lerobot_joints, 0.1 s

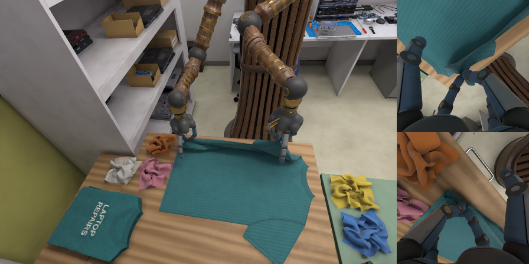R joints 68 24 -71 90 23 -98 -90, 605 -392 860, 0 0 -100, -8 100 0, 0, tips 0 -4 179, 115 0 177, -1 15 178, -115 0 177. L joints -72 63 106 101 -60 -82 59, 595 80 950, -1 0 -100, 8 -100 0, 0, tips 0 10 178, 116 0 177, 0 -9 178, -115 0 177. Torso joints 553. Base. Camera 1244 -49 1699, -62 -26 -74, -26 96 -11
{"right_j1.pos": 68.1, "right_j2.pos": 23.9, "right_j3.pos": -71.0, "right_j4.pos": 90.2, "right_j5.pos": 22.5, "right_j6.pos": -97.9, "right_j7.pos": -89.9, "right_grip.pos": 0, "right_thumb_x.pos": 0.0, "right_thumb_y.pos": -4.0, "right_thumb_z.pos": 178.7, "right_index_x.pos": 115.4, "right_index_y.pos": 0.0, "right_index_z.pos": 176.8, "right_middle_x.pos": -0.6, "right_middle_y.pos": 15.4, "right_middle_z.pos": 177.9, "right_ring_x.pos": -115.5, "right_ring_y.pos": 0.2, "right_ring_z.pos": 177.2, "left_j1.pos": -72.1, "left_j2.pos": 62.8, "left_j3.pos": 105.6, "left_j4.pos": 100.8, "left_j5.pos": -60.1, "left_j6.pos": -81.5, "left_j7.pos": 59.5, "left_grip.pos": 0, "left_thumb_x.pos": 0.0, "left_thumb_y.pos": 10.0, "left_thumb_z.pos": 178.2, "left_index_x.pos": 115.8, "left_index_y.pos": 0.0, "left_index_z.pos": 177.2, "left_middle_x.pos": -0.3, "left_middle_y.pos": -8.9, "left_middle_z.pos": 178.4, "left_ring_x.pos": -115.4, "left_ring_y.pos": 0.0, "left_ring_z.pos": 177.0, "t1.pos": 553.3, "forward.pos": 0.0, "left.pos": 0.0, "turn_left.pos": 0.0}

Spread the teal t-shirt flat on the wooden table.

{"right_j1.pos": 65.8, "right_j2.pos": 25.1, "right_j3.pos": -69.9, "right_j4.pos": 88.4, "right_j5.pos": 23.4, "right_j6.pos": -96.8, "right_j7.pos": -89.2, "right_grip.pos": 0, "right_thumb_x.pos": 0.0, "right_thumb_y.pos": 24.1, "right_thumb_z.pos": 157.6, "right_index_x.pos": 115.5, "right_index_y.pos": 0.0, "right_index_z.pos": 176.7, "right_middle_x.pos": 0.4, "right_middle_y.pos": -24.2, "right_middle_z.pos": 148.0, "right_ring_x.pos": -115.7, "right_ring_y.pos": 0.2, "right_ring_z.pos": 177.1, "left_j1.pos": -68.6, "left_j2.pos": 62.5, "left_j3.pos": 103.8, "left_j4.pos": 96.5, "left_j5.pos": -60.6, "left_j6.pos": -80.8, "left_j7.pos": 60.7, "left_grip.pos": 0, "left_thumb_x.pos": 0.0, "left_thumb_y.pos": -17.9, "left_thumb_z.pos": 158.4, "left_index_x.pos": 115.5, "left_index_y.pos": 0.0, "left_index_z.pos": 177.3, "left_middle_x.pos": -0.3, "left_middle_y.pos": 29.4, "left_middle_z.pos": 146.4, "left_ring_x.pos": -115.5, "left_ring_y.pos": 0.0, "left_ring_z.pos": 176.8, "t1.pos": 553.3, "forward.pos": 0.0, "left.pos": 0.0, "turn_left.pos": 0.0}
